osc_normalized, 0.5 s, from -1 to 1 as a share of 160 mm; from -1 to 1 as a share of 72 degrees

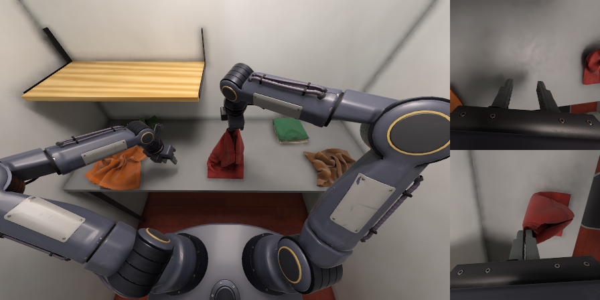R 474 -30 1067, 32 0 -95, -94 -11 -32, 3. L 435 256 888, 15 -12 -98, -18 -98 9, 41. Base. Head 0 52. Camera 48 1 1469, 61 0 -79, 0 -100 0

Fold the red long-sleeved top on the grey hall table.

[0.003, -0.082, 0.359, -0.038, -0.082, 0.084, 1.00, 0.000, 0.000, 0.000, 0.000, 0.000, 0.000, 0.25, 0.000, 0.000, 0.000, 0.000, 0.000]
